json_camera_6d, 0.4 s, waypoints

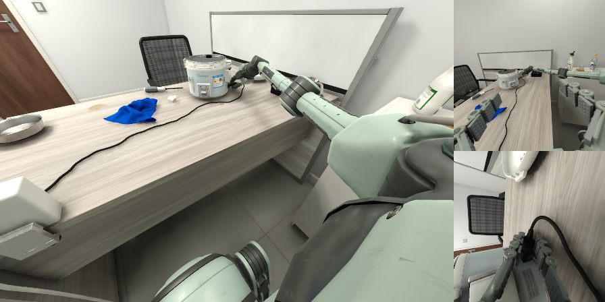R 40 -389 869, -41 -7 91, 22 96 18, 22. L -357 -133 168, 67 -44 60, 74 32 -59, 116. Camera 330, 0 -74 -67
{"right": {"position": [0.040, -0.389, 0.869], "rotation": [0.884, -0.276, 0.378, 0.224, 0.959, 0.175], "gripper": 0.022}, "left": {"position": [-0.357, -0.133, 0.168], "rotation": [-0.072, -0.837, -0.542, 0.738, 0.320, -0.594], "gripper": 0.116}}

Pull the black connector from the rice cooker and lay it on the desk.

{"right": {"position": [0.043, -0.387, 0.867], "rotation": [0.928, -0.198, 0.314, 0.154, 0.975, 0.159], "gripper": 0.000}, "left": {"position": [-0.356, -0.133, 0.168], "rotation": [-0.071, -0.837, -0.542, 0.738, 0.321, -0.593], "gripper": 0.116}}
